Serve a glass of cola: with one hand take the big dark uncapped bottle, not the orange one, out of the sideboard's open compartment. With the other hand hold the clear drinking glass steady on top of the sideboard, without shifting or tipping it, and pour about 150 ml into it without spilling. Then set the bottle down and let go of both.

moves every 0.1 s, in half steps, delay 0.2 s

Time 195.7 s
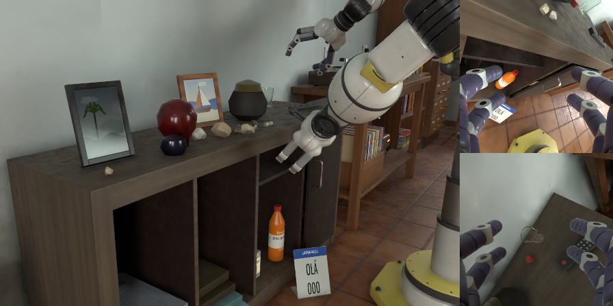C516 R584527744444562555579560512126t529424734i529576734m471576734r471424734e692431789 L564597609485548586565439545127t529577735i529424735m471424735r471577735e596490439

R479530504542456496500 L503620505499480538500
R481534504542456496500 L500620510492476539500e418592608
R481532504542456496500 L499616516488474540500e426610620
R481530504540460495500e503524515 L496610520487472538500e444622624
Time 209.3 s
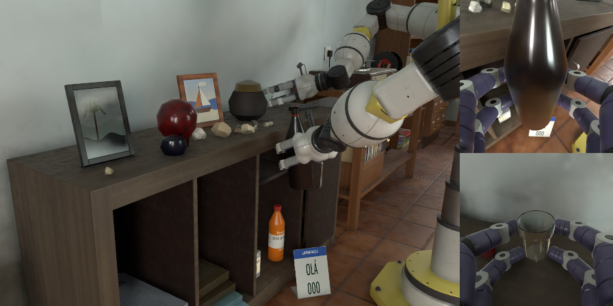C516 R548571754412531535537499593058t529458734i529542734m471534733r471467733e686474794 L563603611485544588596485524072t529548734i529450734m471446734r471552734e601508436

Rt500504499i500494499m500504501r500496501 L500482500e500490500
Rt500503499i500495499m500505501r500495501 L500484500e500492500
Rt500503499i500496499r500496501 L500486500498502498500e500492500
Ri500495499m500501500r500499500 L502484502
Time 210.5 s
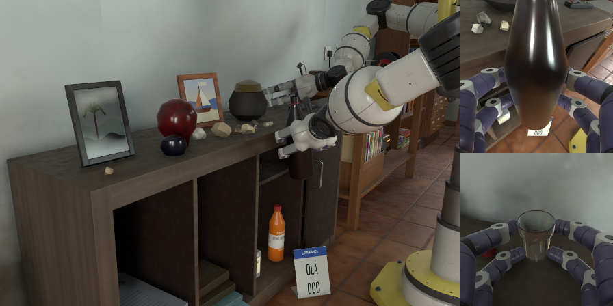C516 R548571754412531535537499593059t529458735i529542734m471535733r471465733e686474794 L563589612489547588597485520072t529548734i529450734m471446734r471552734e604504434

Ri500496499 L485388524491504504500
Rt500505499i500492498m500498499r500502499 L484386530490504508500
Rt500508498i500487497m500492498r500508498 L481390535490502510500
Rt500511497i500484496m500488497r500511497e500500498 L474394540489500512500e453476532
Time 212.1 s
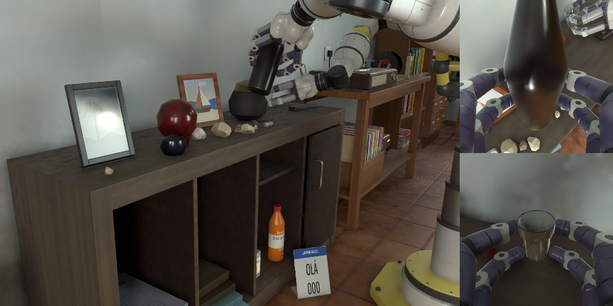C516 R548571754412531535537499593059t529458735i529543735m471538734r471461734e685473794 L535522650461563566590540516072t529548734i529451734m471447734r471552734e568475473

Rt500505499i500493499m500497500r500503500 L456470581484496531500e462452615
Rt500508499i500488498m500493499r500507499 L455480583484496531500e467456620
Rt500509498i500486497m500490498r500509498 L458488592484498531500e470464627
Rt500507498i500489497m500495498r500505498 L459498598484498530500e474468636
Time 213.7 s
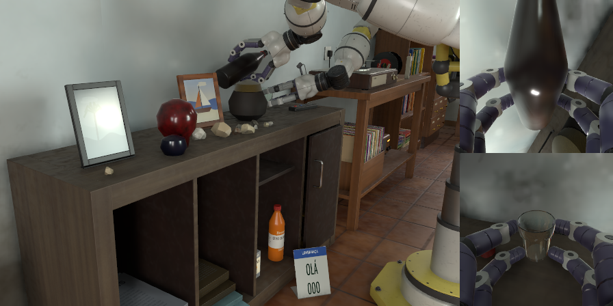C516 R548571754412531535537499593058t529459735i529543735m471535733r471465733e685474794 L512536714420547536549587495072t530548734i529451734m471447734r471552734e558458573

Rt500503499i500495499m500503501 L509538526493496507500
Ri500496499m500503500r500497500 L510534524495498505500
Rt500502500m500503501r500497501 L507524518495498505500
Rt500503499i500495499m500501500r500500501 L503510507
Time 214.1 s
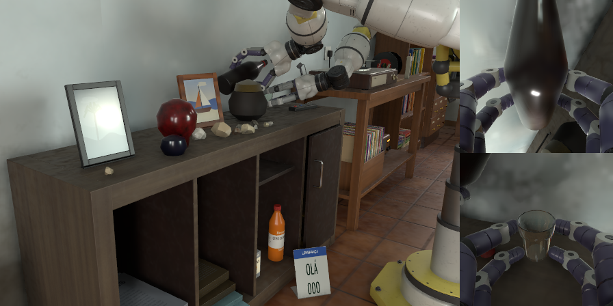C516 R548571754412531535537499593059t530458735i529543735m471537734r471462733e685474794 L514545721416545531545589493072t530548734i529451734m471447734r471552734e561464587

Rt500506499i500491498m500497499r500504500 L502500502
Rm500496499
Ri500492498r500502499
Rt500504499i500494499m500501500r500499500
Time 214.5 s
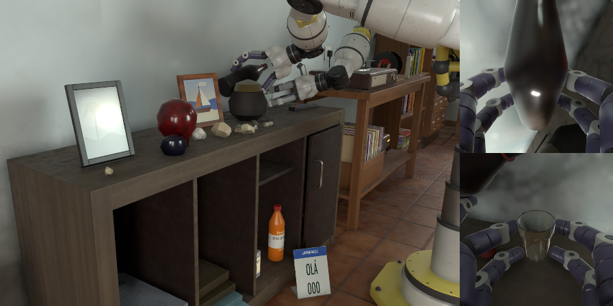C516 R548571754412531535537499593058t530459735i529543734m471536733r471464734e685474794 L514547722415545529544589493072t530548734i529451734m471447734r471552734e562466590

Rt500503499i500496499m500503500r500497500
Rt500502500m500504501r500496501 L500504500
Ri500497500 L500510498498500502500
Rt500503499i500494499m500500501r500499500 L500510498495500503500
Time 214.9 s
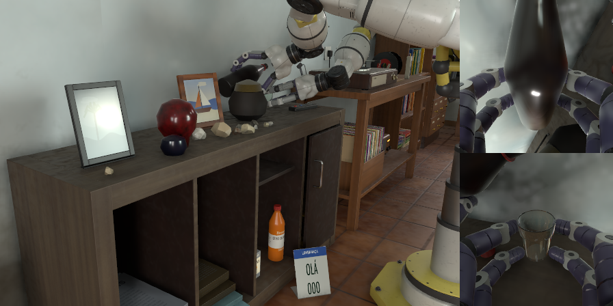C516 R548571754412531535537499593059t530458735i529543734m471537733r471463734e685474794 L514547722416545530545589493072t530548734i529451734m471447734r471552734e562466590

Rt500504499m500499500r500501500 L502504500495500505500
Ri500495499 L502500500495500505500
Rt500503499 L500502498493500507500
Ri500496499m500501500r500499500 L499504496493500507500
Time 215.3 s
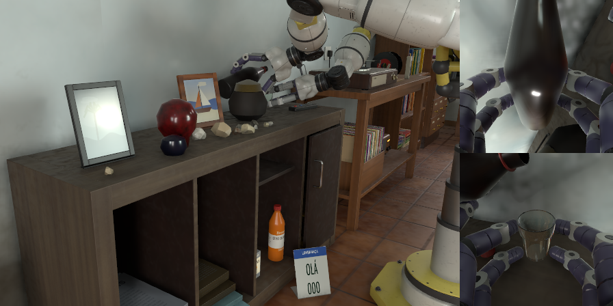C516 R548571754412531535537499593059t530458735i529543735m471538734r471461734e685474794 L514549722415544529543590491072t530548734i529451734m471447734r471552734e562467591

L500506498493500507500
L500506498490500508500
Rt500504499i500494498m500498499r500502499 L500504500490500508500
Rt500505499i500491498m500496499r500504499 L500504500490500508500
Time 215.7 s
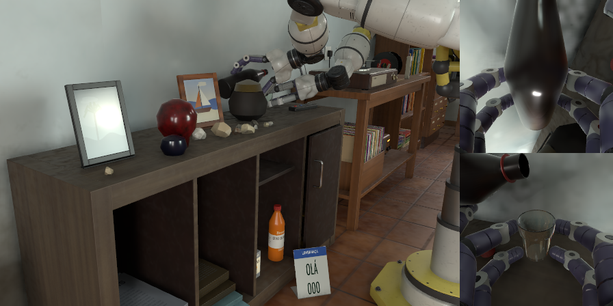C516 R548571754412531535537499593059t530458735i529543735m471539734r471461734e685474794 L514551721413541527539591487072t530548734i529451734m471447734r471552734e563467593

Rt500506499m500496499r500504499 L500504498490498508500
Ri500491498m500497499r500503499 L502506500492500509500
Ri500492499m500499500r500501500 L504504503493500507500t500474493i500538489m500539489r500460489
Rt500504499i500494499m500501500r500499500 L500504498493500507500
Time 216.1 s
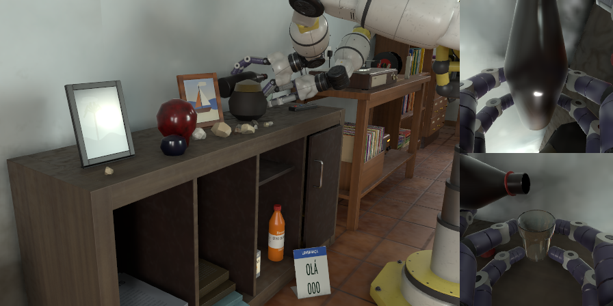C516 R548571754412531535537499593058t530459735i529542734m471535733r471464733e685474794 L513552721411538524534592481072t530548734i529451734m471447734r471552734e565467597

Rt500503499i500495499m500503501r500497501 L500502500493500505500
Ri500496499m500504501r500496501 L502500500495500505500
Rt500502500 L502498500495500503500
Rm500501500 L502496500495500503500
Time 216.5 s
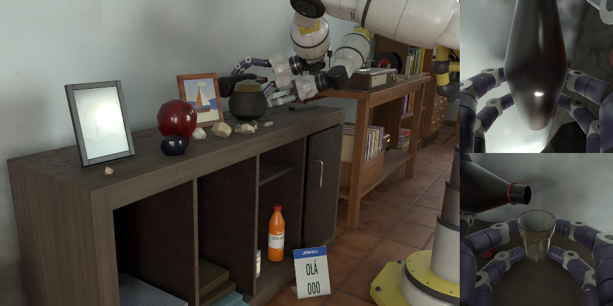C516 R548571754412531535537499593059t530458735i529543734m471537733r471463733e685474794 L513553721409535523530593477072t530548734i529451734m471447734r471552734e566468600

Rt500505499i500493499m500498500r500502500
hold
hold
Rt500504499i501495499m500501500r500499500
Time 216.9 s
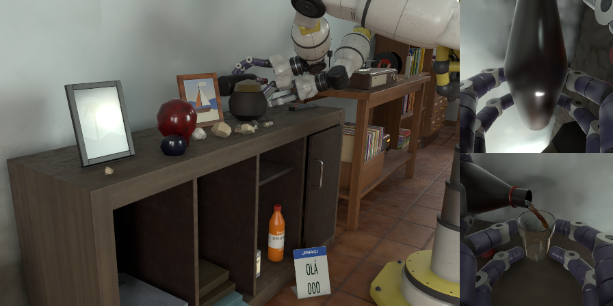C516 R548571754412531535537499593059t530458735i529543734m471538734r471462734e685474794 L513553721409534522528593474072t530548734i529451734m471447734r471552734e567467602

Rt500503499i501496499m500502500r500498500
Rt500502499m500503500r500497500
Ri501497499
Rt500503499i500495499m500499500r500501500
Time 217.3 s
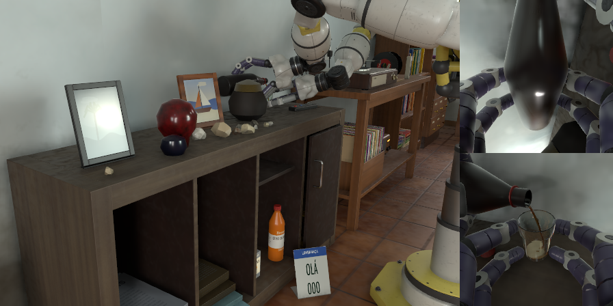C516 R548571754412531535537499593059t530458735i529543735m471538734r471462734e685474794 L513553721409534522528593475072t530548734i529451734m471447734r471552734e567467602

Rt500506499i500490498m500495499r500505499
Rt500509498i500486497m500490498r500509498
Rm500492498
Rt500507499i501489498m500498500r500502500
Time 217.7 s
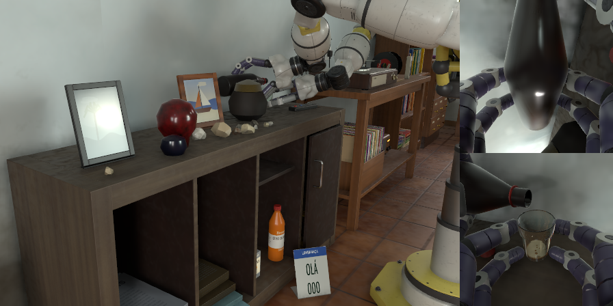C516 R548571754412531535537499593058t530459734i529542734m471534733r471465733e685474794 L513553721409534522528593475072t530548734i529451734m471447734r471552734e567467602

Rt500506499i501492499m500502501r500498501
Rt500504499i501494499m500504501r500496501
Rt500503499i501495499m500505501r500495501
Ri501496499 L502496500498500502500
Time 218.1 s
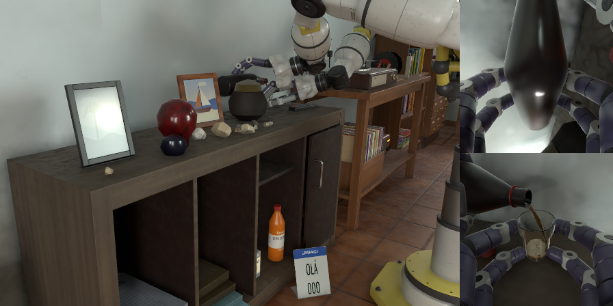C516 R549571754412531535537499593058t530458735i529542735m471535733r471465733e685474794 L513553721409534522528593475072t530548734i529451734m471447734r471552734e567467602

Rt500502499i501497499m500503500r500497500
Rr500498500
Rt500503500i501495499m500499500r500499500
Rt500506499i500491498m500495499r500505499 L500496500500500502500
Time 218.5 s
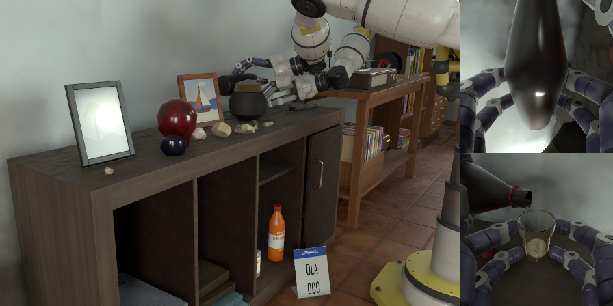C516 R548571754412531535537499593059t530458734i529543735m471539734r471461734e685474794 L514553721408534522528592474072t530548734i529451734m471447734r471552734e567467602

Rt500509498i500486497m500491498r500509498
Ri501488497m500493498r500507498
Rt500506499i501491498m500499500r500501500
Rt500505499i501493498m500503501r500496501
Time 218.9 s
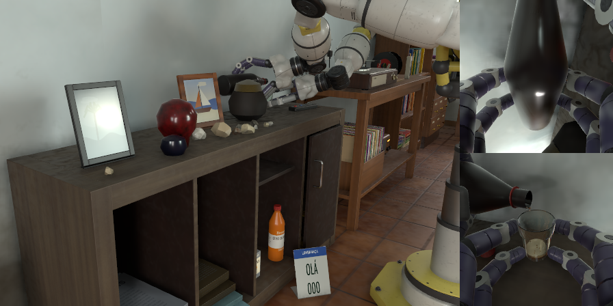C516 R548571754412531535537499593057t530459734i529542735m471533733r471467732e685474794 L513553721408533522527593474072t530548734i529451734m471447734r471552734e568467602

Rt500504499i501495498m500505501r500495501
Rt500503499i501496499m500505501r500495501
hold
Ri501495499m500501500
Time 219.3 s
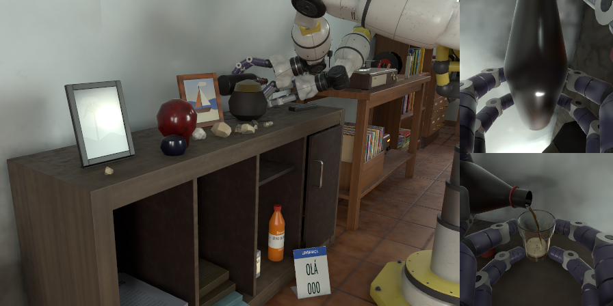C516 R548571754412531535537499593059t530458735i529543734m471537734r471463733e685474794 L513553721408533522527593474072t530548734i529451734m471447734r471552734e568467602

Rt500505499i501492498m500497499r500503499
Rt500507499i501489498m500495499r500505499
Rm500495499r500505499
Ri501490498
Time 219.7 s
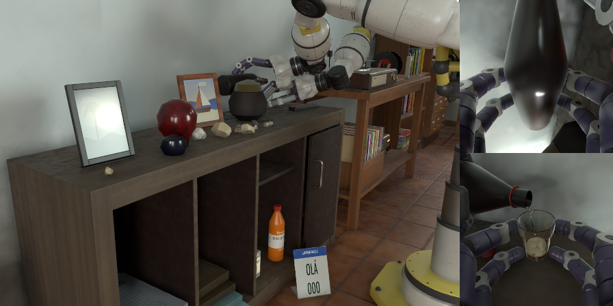C516 R548571754412531535537499593058t530459735i529542734m471536733r471464733e685474794 L513553721408533522527593474072t530548734i529451734m471447734r471552734e568467602

Rt500505499i501493499m500501501r500499501
Rt500504499i501494499m500503501r500497501 L502496498498500502500
Rt500503499i501495499m500504501r500496501
Ri501496499r500496500 L502494500
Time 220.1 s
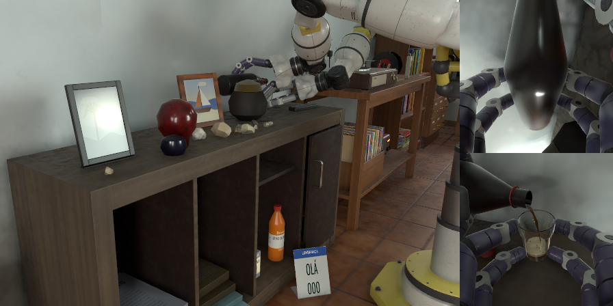C516 R548571754412531535537499593058t530459735i529542735m471535733r471465733e685474794 L513553721408533522527593474072t530548734i529451734m471447734r471552734e568467602

Rt500502499i501497499m500503500
Rr500497500
Rt500503499i501495499m500500499r500500501 L500496500498500502500
Rt500506499i500491498m500495499r500505499
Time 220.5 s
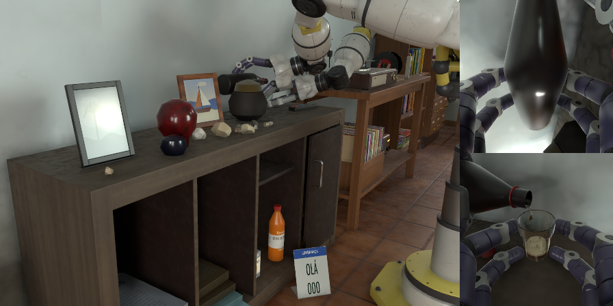C516 R548571754412531535537499593059t530458734i529543734m471539734r471461733e685474794 L514552721408533522526593473072t530548734i529451734m471447734r471552734e568467603

Rt500509498i500486497m500491498r500510498 L502496500
Rt500510498m500491498r500509498 L502496500
Rt500507499i501489498m500497500r500503500
Rt500506499i501492498m500502501r500497501
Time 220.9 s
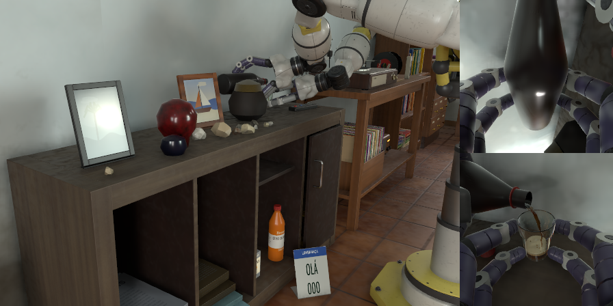C516 R548572754412531535537499593057t530459734i529542734m471533732r471468732e685474794 L513552721408532521526592472072t530548734i529451734m471447734r471552734e568467603

Rt500504499i501494499m500504501r500496501
Ri501495499m500505501r500495501
Rt500503499i501496499r500496501
Rt500502499i501496499m500503500r500497500
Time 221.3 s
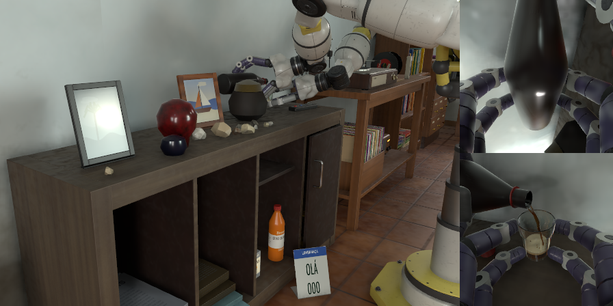C516 R548571754412531535537499593058t530458735i529542735m471535733r471465733e686474794 L513552721408532521526592472072t530548734i529451734m471447734r471552734e568467603

Ri501497499m500502500r500497500
Ri501496499r500499500
Rt500506499i500492498m500497499r500503499
Rt500509498i500488497m500492498r500508498
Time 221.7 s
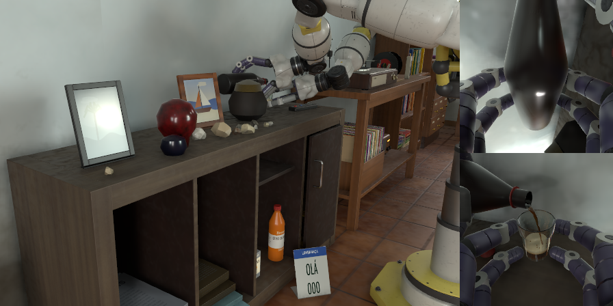C516 R548571754412531535537499593059t530458734i529543735m471539734r471461734e685474794 L513552721408532521526592472072t530548734i529451734m471447734r471552734e568467603

Rt500510498i501485497m500490498r500510498
Rt500509498i501487497m500494499r500506499
Rt500507499i501490498m500500501r500500501 L502496500500500502500
Rt500505499i501492498m500503501r500497501
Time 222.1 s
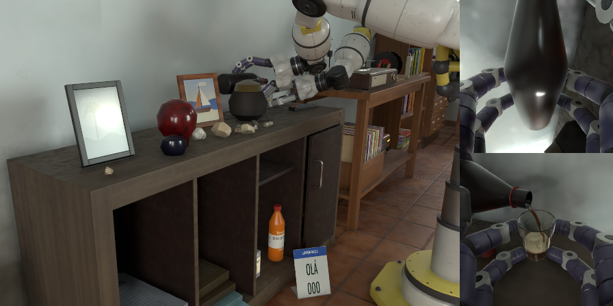C516 R548572754412531535537499593057t530459734i529542734m471533732r471468732e685474794 L513552721408532521526592472072t530548734i529451734m471447734r471552734e568467603

Rt500504499i501494499m500504501r500496501 L502494500498500502500
Rt500503499i501495499m500505501r500495501
Ri501496500r500496501
Rt500502500m500503501r500497501
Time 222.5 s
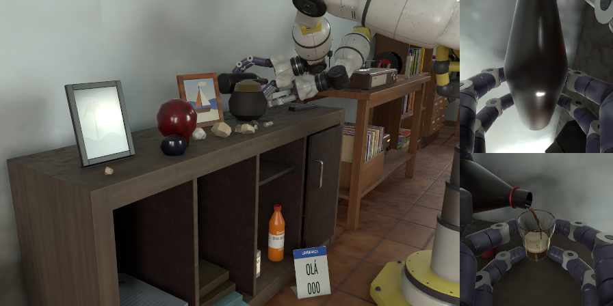C516 R548571754412531535537499593058t530458735i529542735m471536733r471464734e685474794 L514551721407531521525592471072t530548734i529451734m471447734r471552734e569466604

Ri501497499r500497500 L500496500500500502500
hold
Rm500501500
Ri500497499
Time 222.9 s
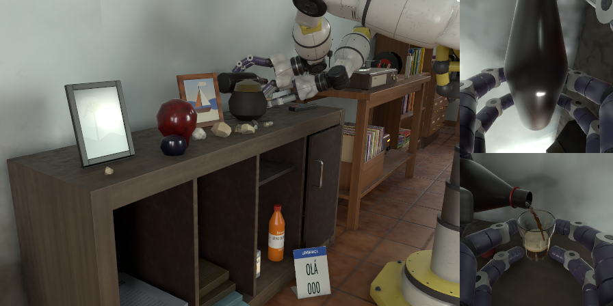C516 R548571754412531535537499593059t530458735i529543735m471539734r471461734e685474794 L513551721407531521524593471072t530548734i529451734m471447734r471552734e569466604

Rr500501500
Rt500503499i500495499m500499500r500502500
Rt500504499i500494499m500498500r500503500
Rm500498499
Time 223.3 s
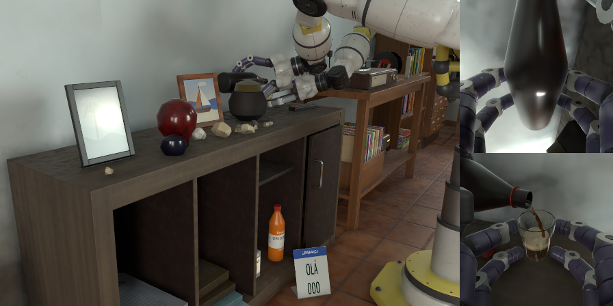C516 R548571754412531535537499593059t530458735i529543735m471540734r471460734e685474794 L513551721407531521524593471072t530548734i529451734m471447734r471552734e569466604

Ri501495499r500501500
Rt500503499i501496499m500501500r500499500
Rt500502499r500498500
Ri501497500m500502501
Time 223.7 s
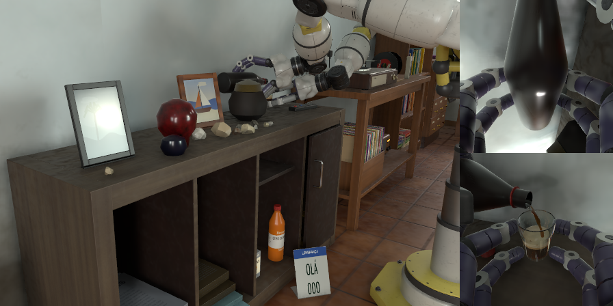C516 R548571754412531535537499593059t530458735i529543735m471537733r471463734e685474794 L513551721407531521524593471072t530548734i529451734m471447734r471552734e569466604

Rt500503499i501496499m500501500
Rt500506499i501492498m500496499r500504499 L502496498
Rt500507499i501489498m500494499r500506499 L502496500498500500500
Ri501489498m500494499r500506499 L502494500
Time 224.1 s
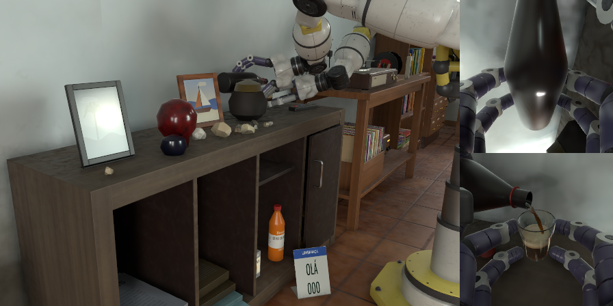C516 R548572754412531535537499593059t530458734i529543735m471539734r471461734e685474794 L513551721407531521524593471072t530548734i529451734m471447734r471552734e569466604

Rt500505499i501492499m500498500r500502500 L500494500498498502500
Rt500504499i501494499m500502500r500498500
Ri501495499m500504501r500496501
Rt500503500i501496499r500495501
